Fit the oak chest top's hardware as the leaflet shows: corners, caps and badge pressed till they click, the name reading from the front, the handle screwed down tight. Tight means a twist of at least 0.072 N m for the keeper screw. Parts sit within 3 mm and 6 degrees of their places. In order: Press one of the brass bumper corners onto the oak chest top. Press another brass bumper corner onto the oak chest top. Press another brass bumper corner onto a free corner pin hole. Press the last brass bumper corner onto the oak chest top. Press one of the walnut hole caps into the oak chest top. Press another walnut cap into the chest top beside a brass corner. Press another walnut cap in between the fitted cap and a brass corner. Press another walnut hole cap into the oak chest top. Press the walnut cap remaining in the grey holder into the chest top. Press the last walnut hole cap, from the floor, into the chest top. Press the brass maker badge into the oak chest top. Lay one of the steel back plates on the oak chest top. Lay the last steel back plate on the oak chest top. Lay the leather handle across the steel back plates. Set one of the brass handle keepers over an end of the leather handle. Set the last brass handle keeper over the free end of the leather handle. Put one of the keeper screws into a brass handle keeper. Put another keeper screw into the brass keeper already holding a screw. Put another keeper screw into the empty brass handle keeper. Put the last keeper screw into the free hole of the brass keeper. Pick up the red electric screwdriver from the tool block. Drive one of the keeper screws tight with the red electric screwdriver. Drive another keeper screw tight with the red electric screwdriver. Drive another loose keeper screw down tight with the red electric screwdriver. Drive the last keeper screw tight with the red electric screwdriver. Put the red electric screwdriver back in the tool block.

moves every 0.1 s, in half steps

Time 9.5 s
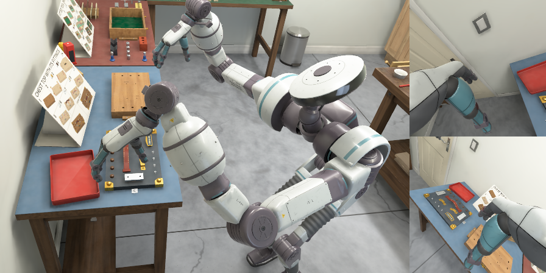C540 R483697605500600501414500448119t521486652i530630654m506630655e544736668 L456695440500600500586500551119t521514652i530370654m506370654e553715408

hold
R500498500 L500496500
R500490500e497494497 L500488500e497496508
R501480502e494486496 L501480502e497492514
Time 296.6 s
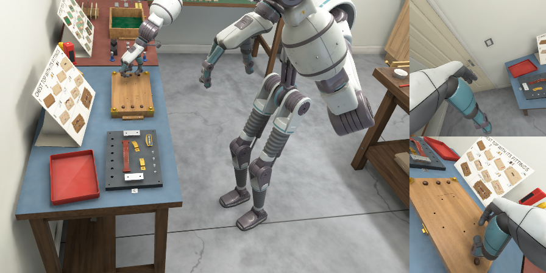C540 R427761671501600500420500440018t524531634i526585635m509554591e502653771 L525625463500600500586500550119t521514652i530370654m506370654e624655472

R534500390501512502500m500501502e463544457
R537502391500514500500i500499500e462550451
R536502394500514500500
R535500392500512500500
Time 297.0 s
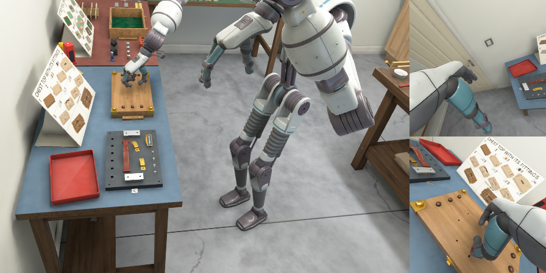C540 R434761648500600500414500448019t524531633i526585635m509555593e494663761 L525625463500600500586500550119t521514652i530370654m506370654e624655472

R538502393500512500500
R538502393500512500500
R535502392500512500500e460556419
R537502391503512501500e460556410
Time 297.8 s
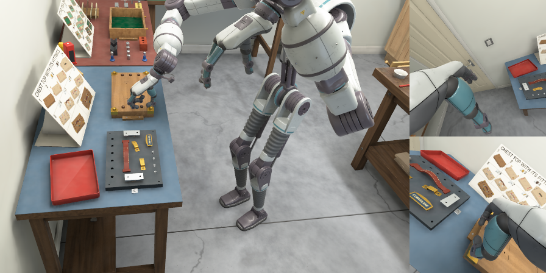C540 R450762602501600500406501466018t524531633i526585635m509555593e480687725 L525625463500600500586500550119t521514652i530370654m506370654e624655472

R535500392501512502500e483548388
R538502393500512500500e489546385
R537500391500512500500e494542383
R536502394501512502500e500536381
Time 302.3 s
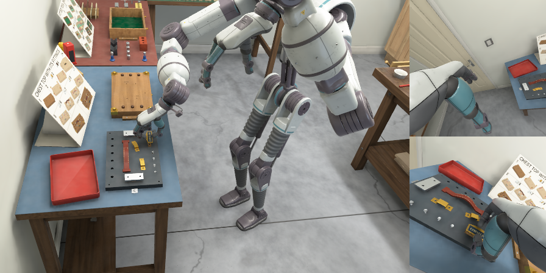C540 R461766557500600500402500481011t524535634i526577636m509555579e480704677 L525625463500600500586500550119t521514652i530370654m506370654e624655472

R498424512e480468510
R492432542e480466541
R487458577e486472575
R482486601e493480598
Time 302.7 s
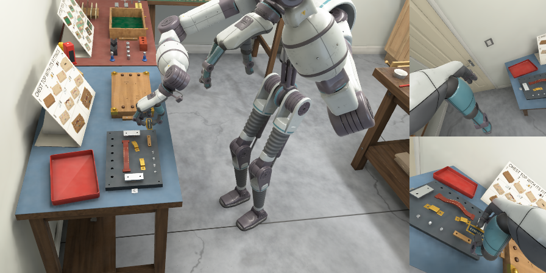C540 R460754563499600500402499481011t524535634i526577636m509555579e476698686 L525625463500600500586500550119t521514652i530370654m506370654e624655472

R480496608e499480607
R480500608e506478608
R482500607e511474608
R481500605e514468607
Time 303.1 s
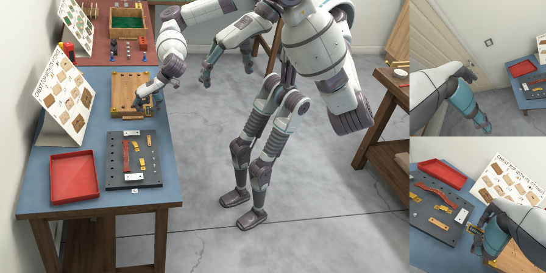C540 R456753589499600500402499481011t524535634i526577636m509555579e477693709 L525625463500600500586500550119t521514652i530370654m506370654e624655472

R482502607e518464605
R482502607e522460604
R482502607e525456602
R483502609e529454601
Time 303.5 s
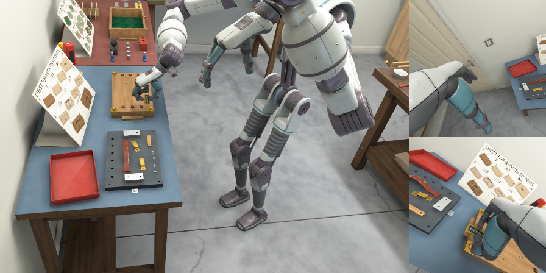C540 R452753611499600500402499481011t524535634i526577636m509555579e481685731 L525625463500600500586500550119t521514652i530370654m506370654e624655472

R480500608e534450596
R480500608e537446593
R479500606e540440590
R484504606
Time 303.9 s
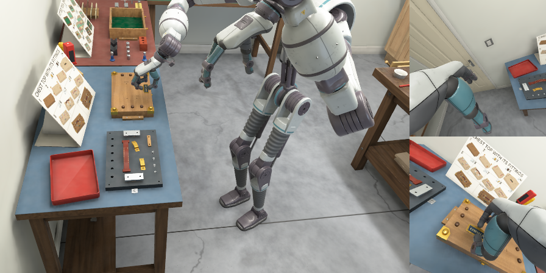C540 R448753634500600500402500481011t524535634i526577636m509555579e489673751 L525625463500600500586500550119t521514652i530370654m506370654e624655472

R482506603
R487534579
R491560547
R496560521
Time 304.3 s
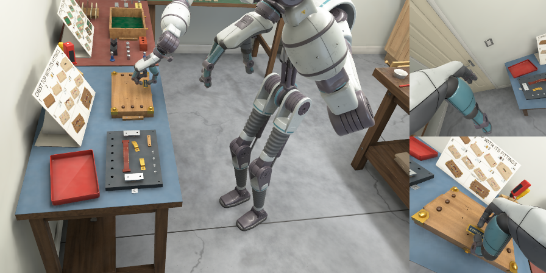C540 R446758651500600500402500481011t524535634i526577636m509555579e496667762 L525625464500600500586500550119t521514652i530370654m506370654e624655472

R497540508
R498518501
hold
hold
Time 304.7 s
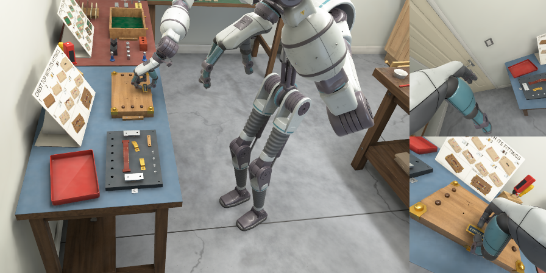C540 R445765652500600500402500481011t524535634i526577636m509555579e496668762 L525625463500600500586500550119t521514652i530370654m506370654e624655472

hold
hold
R498502501499500498500
R498504501
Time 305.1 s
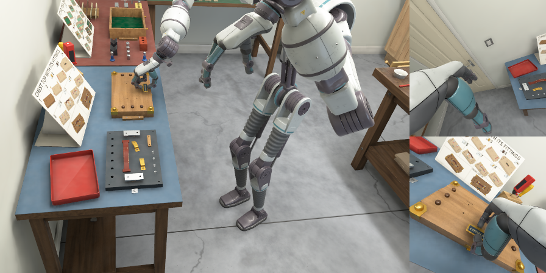C540 R445765652500600500402500481011t524535634i526577636m509555579e496668762 L525625463500600500586500550119t521514652i530370654m506370654e624655472

R498504501498498496500
R500506500
R498506501499498498500
R500508500
